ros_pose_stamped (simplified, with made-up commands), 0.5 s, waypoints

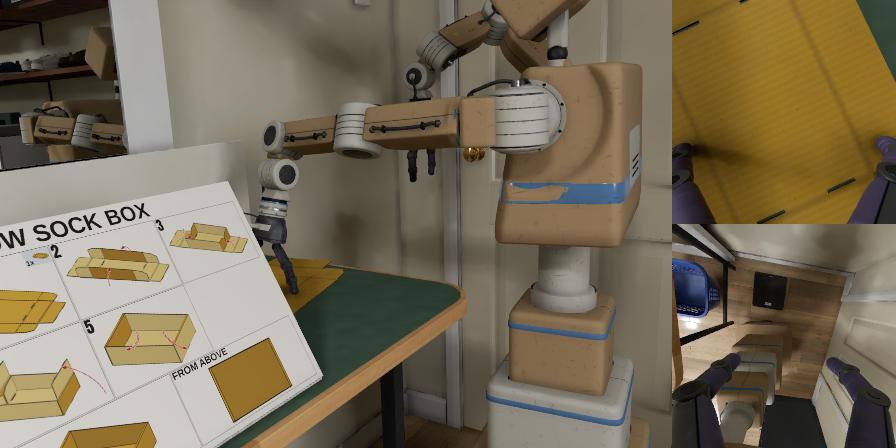R 373 -168 170, -1 0 -100, 0 -100 0, 100, tips 0 -59 146, 0 58 146. L 542 302 -3, 8 28 -96, 96 -26 0, 126, tips 0 101 126, 0 -102 128. Base. Camera -209 1250 379, 50 -84 -21, -86 -50 -6
right_pose: {position: {x: 0.3729, y: -0.1678, z: 0.1699}, orientation: {x: -1.000, y: 0.001, z: 0.003, w: 0.000}}
right_gripper: {position: 0.0998}
right_thumb: {thumb_x: 0.0000, thumb_y: -0.0586, thumb_z: 0.1462}
right_index: {index_x: 0.0000, index_y: 0.0578, index_z: 0.1465}
left_pose: {position: {x: 0.5419, y: 0.3021, z: -0.0034}, orientation: {x: -0.786, y: -0.600, z: -0.117, w: 0.090}}
left_gripper: {position: 0.1261}
left_thumb: {thumb_x: 0.0000, thumb_y: 0.1010, thumb_z: 0.1265}
left_index: {index_x: 0.0000, index_y: -0.1023, index_z: 0.1285}
base: {forward: 0.0000, left: 0.0000, turn_left: 0.000}

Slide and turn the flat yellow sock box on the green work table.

right_pose: {position: {x: 0.3728, y: -0.1667, z: 0.1699}, orientation: {x: -1.000, y: 0.001, z: 0.002, w: 0.000}}
right_gripper: {position: 0.0997}
right_thumb: {thumb_x: 0.0000, thumb_y: -0.0588, thumb_z: 0.1456}
right_index: {index_x: 0.0000, index_y: 0.0576, index_z: 0.1464}
left_pose: {position: {x: 0.5083, y: 0.2678, z: -0.0065}, orientation: {x: -0.747, y: -0.663, z: -0.034, w: 0.032}}
left_thumb: {thumb_x: 0.0000, thumb_y: 0.1014, thumb_z: 0.1258}
left_index: {index_x: 0.0000, index_y: -0.1006, index_z: 0.1295}
base: {forward: 0.0002, left: -0.0002, turn_left: -0.001}
